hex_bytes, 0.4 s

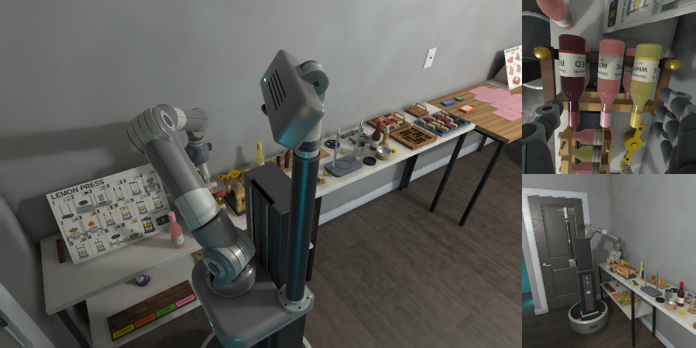R -281 891 1124, -8 100 4, -55 -8 83, 143, tips 0 -82 177, 30 82 179, 0 84 178, -30 84 178. Base. Camera 1906, -1 62 79, 100 1 0

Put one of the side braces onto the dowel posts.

CB87F878A82B8657A205E8007F17FF800800800800800800800800800800800800
